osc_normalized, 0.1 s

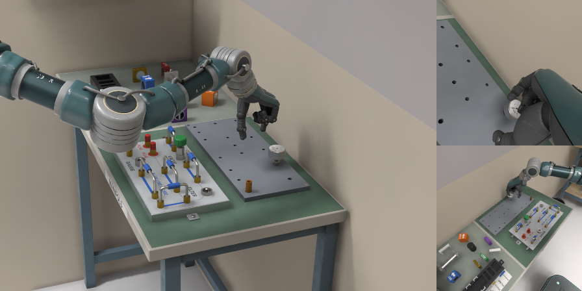R 700 -180 91, -2 0 -100, 94 35 -2, 33, tips 15 13 124, 15 80 126, 7 43 74, -10 41 65, -21 39 59. Base. Camera 9 -1581 840, 35 82 -45, 92 -38 2

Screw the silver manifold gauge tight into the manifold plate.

[0.087, -0.038, -0.027, 0.000, 0.001, 0.061, 0.30, 0.000, 0.000, 0.000, 0.000, 0.000, 0.000, 0.000, 0.000, 0.000, 0.000, 0.000, 0.000, 0.000, 0.000, 0.000, 0.000, 0.000, 0.000]
